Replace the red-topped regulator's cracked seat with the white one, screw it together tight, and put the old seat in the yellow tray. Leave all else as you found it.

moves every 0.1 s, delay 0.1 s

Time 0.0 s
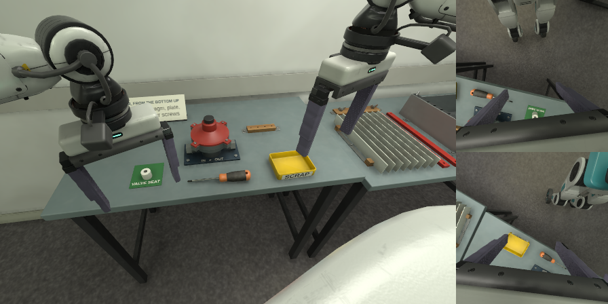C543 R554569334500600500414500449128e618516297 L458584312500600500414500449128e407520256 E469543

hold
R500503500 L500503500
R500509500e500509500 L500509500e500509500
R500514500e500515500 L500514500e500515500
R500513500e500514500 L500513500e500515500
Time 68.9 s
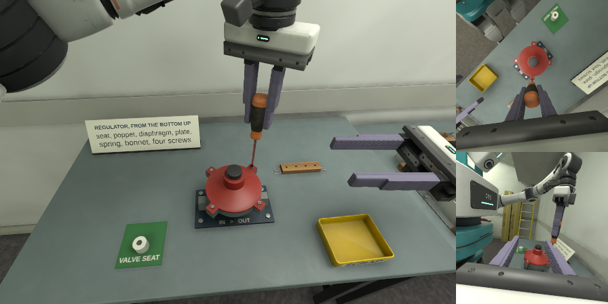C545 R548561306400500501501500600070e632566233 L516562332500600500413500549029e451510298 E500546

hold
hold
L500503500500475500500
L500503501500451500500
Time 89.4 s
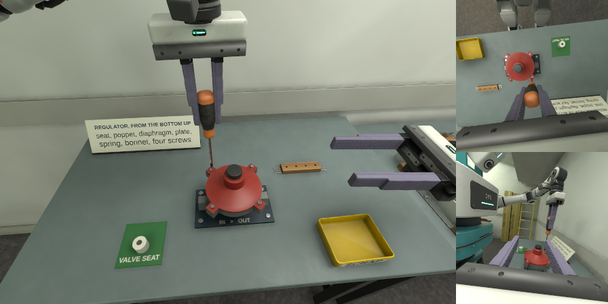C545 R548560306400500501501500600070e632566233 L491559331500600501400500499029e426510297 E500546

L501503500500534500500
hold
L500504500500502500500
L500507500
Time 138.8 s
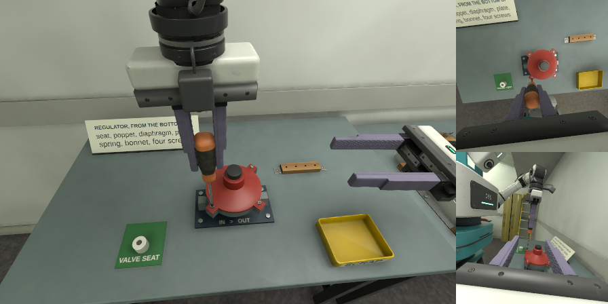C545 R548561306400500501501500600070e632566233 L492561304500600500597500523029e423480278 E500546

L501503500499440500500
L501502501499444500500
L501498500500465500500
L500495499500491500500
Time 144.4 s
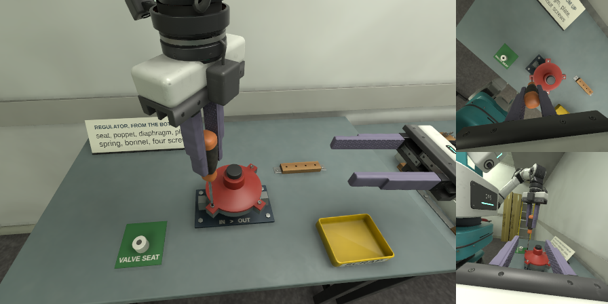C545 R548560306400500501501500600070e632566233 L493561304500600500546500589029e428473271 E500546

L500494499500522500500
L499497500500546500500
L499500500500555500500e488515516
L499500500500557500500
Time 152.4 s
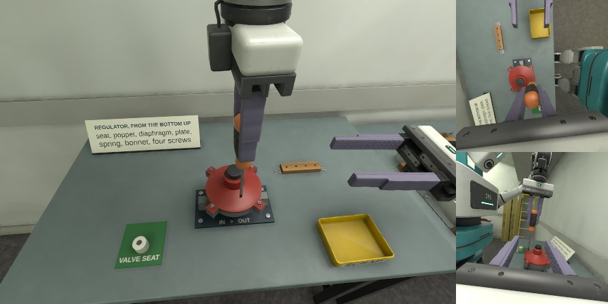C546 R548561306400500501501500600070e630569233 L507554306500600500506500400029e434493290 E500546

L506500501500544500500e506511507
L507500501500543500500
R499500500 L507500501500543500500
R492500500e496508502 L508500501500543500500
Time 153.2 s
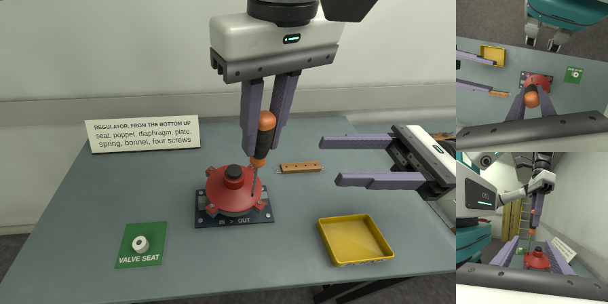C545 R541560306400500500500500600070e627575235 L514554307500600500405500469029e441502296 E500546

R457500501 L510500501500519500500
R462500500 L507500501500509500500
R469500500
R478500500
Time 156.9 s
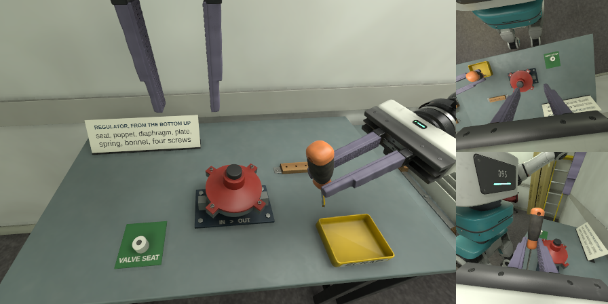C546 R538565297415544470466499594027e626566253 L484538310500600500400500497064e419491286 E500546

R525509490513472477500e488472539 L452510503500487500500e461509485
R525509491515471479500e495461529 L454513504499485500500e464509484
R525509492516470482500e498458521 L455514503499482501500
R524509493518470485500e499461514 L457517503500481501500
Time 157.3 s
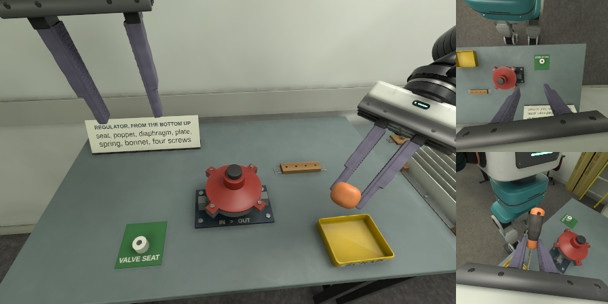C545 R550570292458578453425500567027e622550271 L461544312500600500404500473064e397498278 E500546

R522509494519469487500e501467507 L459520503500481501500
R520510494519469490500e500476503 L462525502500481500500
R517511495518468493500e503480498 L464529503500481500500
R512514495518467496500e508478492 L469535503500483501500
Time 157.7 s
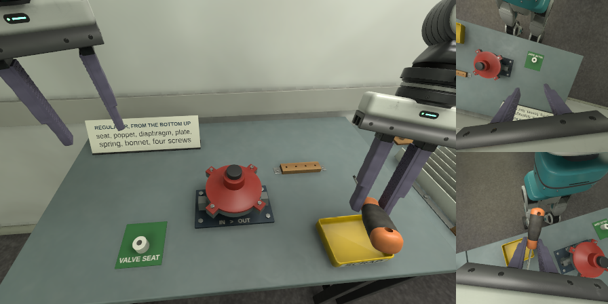C545 R559575289491594467403500524027e623539272 L444555313500600500416500446064e384506270 E500546

R507516496517466499500e510476487 L474539502500485501500
R500516497515466501500e506481490 L481541501500487500500
R493515497512465502500e503493496 L488541501500491500500
R488514497509464503500e500501501 L494535501500495500500
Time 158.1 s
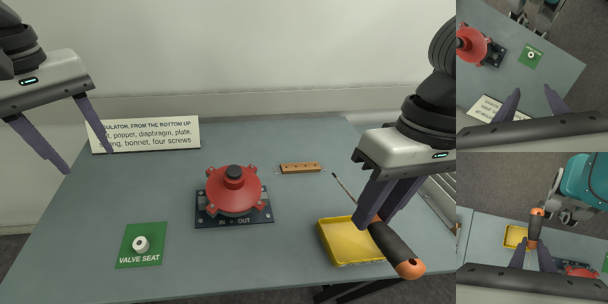C545 R560581288503599487402500478027e625531269 L435571313500600500427500432064e378512266 E500546

R486514498505463503500 L498524501
R484514498502463502500 L500511500
R482513498501464501500 L500503500
R481512499500464500500
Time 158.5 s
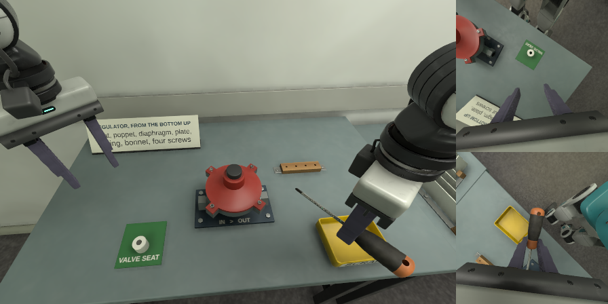C545 R552588287505600496434500425027e622534274 L434579314500600500429500430064e377516266 E500546

R480513499500464500500
R477514499500466501500
R474515499500468501500
R471517499500472500500e473506523
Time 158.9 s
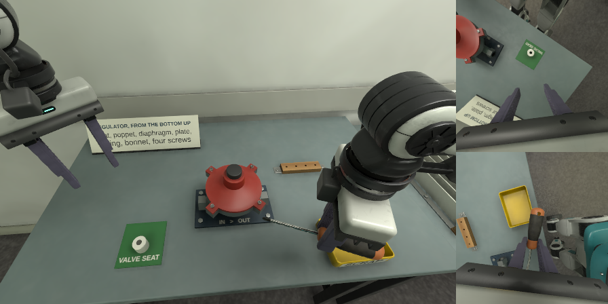C545 R542594286506600499481500402027e612538283 L434579314500600500429500430064e377516266 E500546

R468520498500479500500
R463523498500488501500
R460526498
R459528498
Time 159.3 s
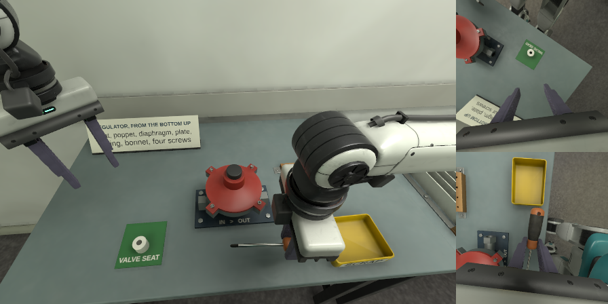C545 R529603286506600500502499400027e601541291 L434579314500600500429500430064e377516266 E500546

R462529498
R472526498
R484522499
R494518500
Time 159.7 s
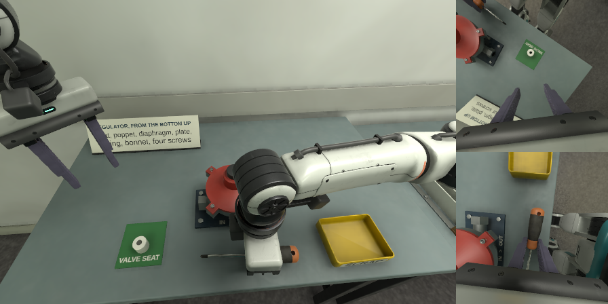C546 R514615285506600500502499400027e585549298 L434579314500600500429500430064e377516266 E500546

R499513500500500500530
R500507500
hold
hold
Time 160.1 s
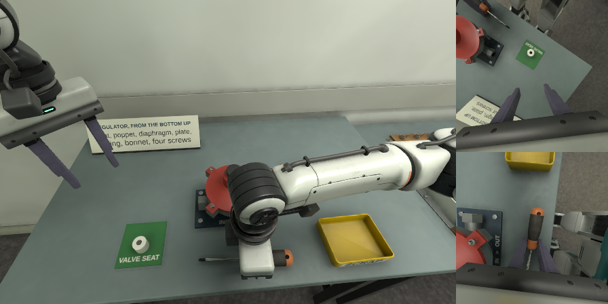C545 R513620285506600500502500400027e583552298 L434579314500600500429500430064e377516266 E500546

hold
hold
hold
hold
R500490500
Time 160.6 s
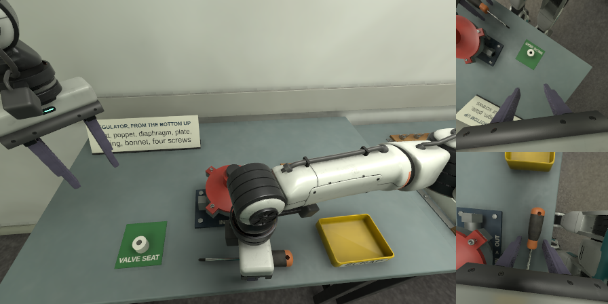C545 R513620285506600500502500400057e583553298 L434579314500600500429500430064e377516266 E500546

R500478500
R501467500
R500460500500502500500
R500458500500508500500e497472504
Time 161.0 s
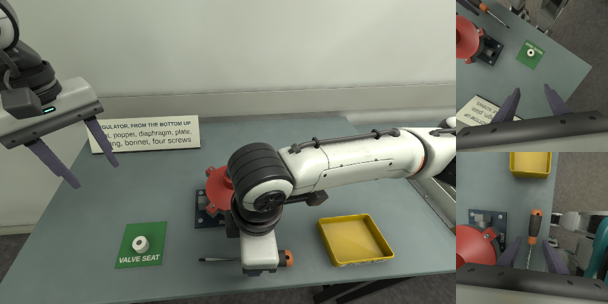C545 R514609285506600500501500400057e583548298 L434579314500600500429500430064e377516266 E500546

R500461500500515500500e500461504
R500465500500521500500e501467502
R500468502500526500500e502478499 Le500496499
R500473506500529501500e504482498
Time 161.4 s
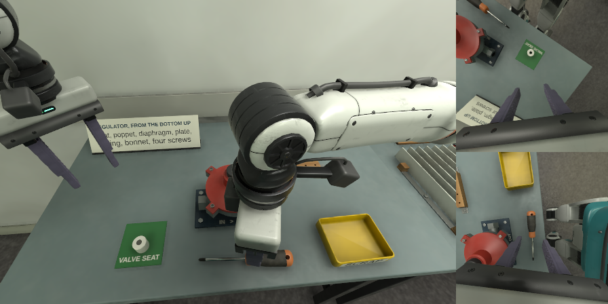C546 R513592285505600499476500403057e583535300 L434579314500600500429500430064e377517266 E500546

R500478510500530501463
R500481514500531501500
R501485516500531500500
R501489519501531500500
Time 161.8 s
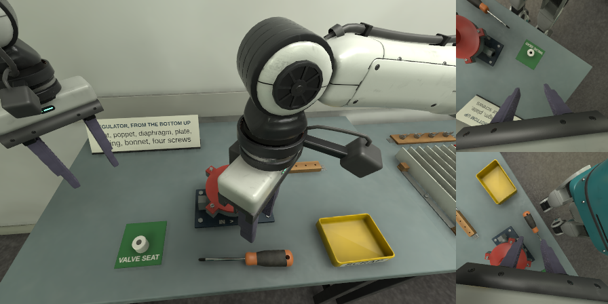C545 R514581291503600497430500428025e586526298 L434579314500600500429500430064e377515265 E500546

R501491520501531501500
R501493521501531501500
R501495522501531500500
R501498522501532500500
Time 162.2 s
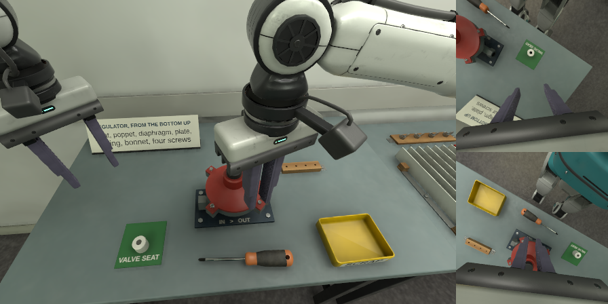C545 R514578299501600497407500463020e587524298 L434579314500600500429500430064e377515265 E500546

R501499522501532500500
R501499523501531500500
R501499524501530500500
R501500525501530500500e498494500
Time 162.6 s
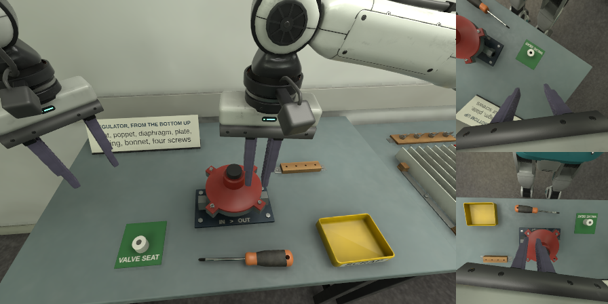C545 R514578309500600498401500511020e587523297 L434579314500600500429500430064e377515265 E500546

R501500527502530500500
R502500530502528500500
R502500532501525500500
R502501531500519500500
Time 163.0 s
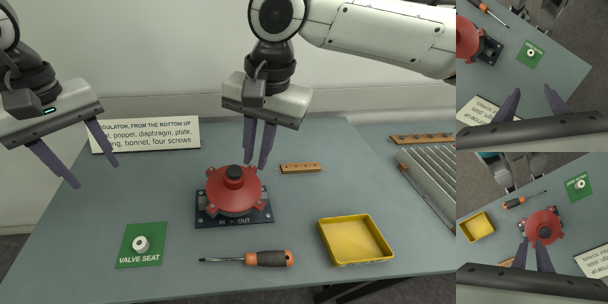C545 R515578322500600500415500552020e586522298 L434579314500600500429500430064e377516265 E500546

R502505527501512500500
R502514518501505500500
R501521509
R500521503
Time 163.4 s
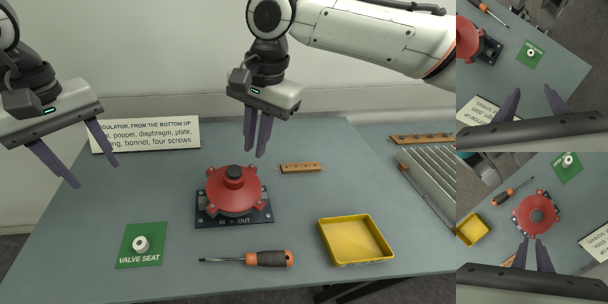C545 R516582331500600500424500565020e583524299 L434579314500600500429500430064e377516265 E500546

R500516500
R500509500
R500505500
hold
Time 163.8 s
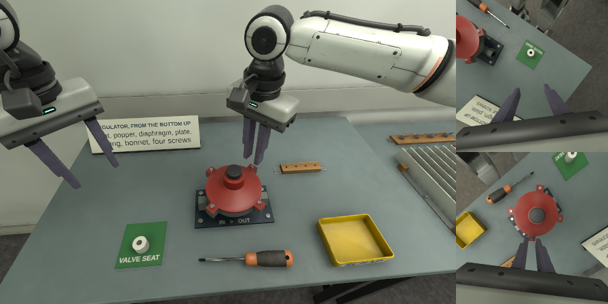C545 R516588332500600500424500565020e583527299 L434579314500600500429500430064e377516265 E500546

hold
hold
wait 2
R500509500
R500517501e499505501
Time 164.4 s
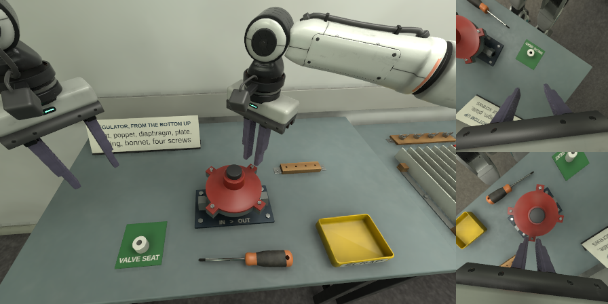C545 R516589332500600500424500565020e584528299 L434579314500600500429500430064e377516265 E500546

R500517501500501500500 Le500503501
R500511500
R500507500500500500500
R500504500
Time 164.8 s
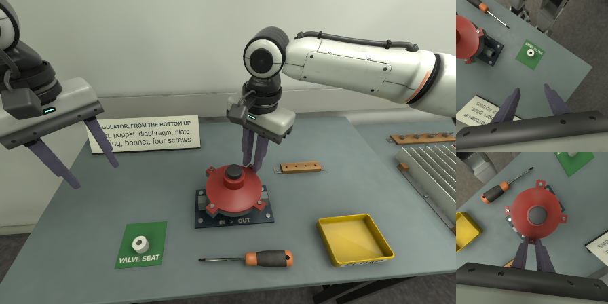C546 R516595332500600500424500565020e584530299 L434579314500600500429500430064e377516266 E500546

hold
hold
R500500500500500500481
hold
hold
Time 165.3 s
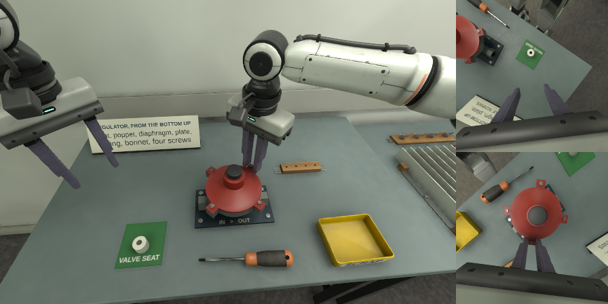C545 R516596332500600500424500565020e584531299 L434579314500600500429500430064e377516266 E500546

hold
hold
hold
R500492500
R501484500
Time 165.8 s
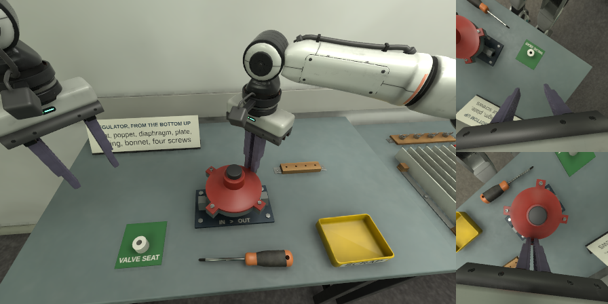C545 R516596332500600500424500565008e584531299 L434579314500600500429500430064e377516266 E500546

R503481501
R509483503
R524489509
R539496514
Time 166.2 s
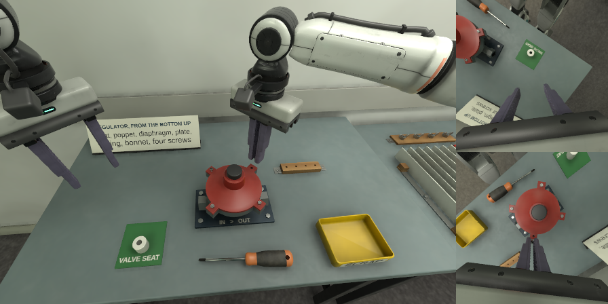C545 R519588333500600500424500565008e585527299 L434579314500600500429500430064e377516266 E500546

R551500518e531500487
R557501520e530499486
R559504521500500499500e528501485
R559510521
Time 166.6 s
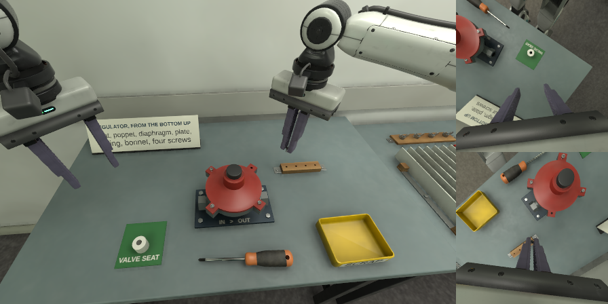C545 R542588341499600500424500565008e597527293 L434579314500600500429500430064e377516266 E500546

R553522519
R544534516
R529542510
R516542506
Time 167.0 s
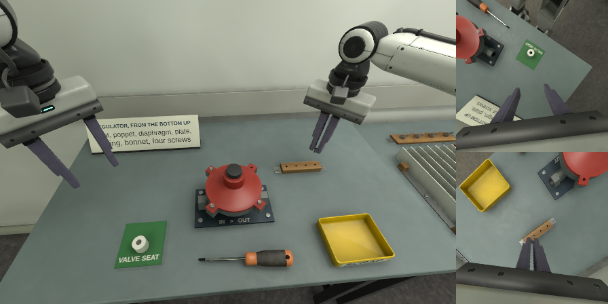C545 R563599349500600499424500565008e606532288 L434579314500600500429500430064e377516265 E500546

R507532503
R502519501e500505500
R500510500
R499504500
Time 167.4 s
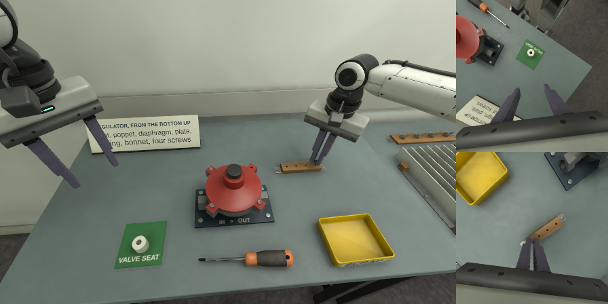C546 R566611350500600500424500565008e607538287 L434579314500600500429500430064e377516265 E500546

R499502500
R500501500
hold
hold
hold
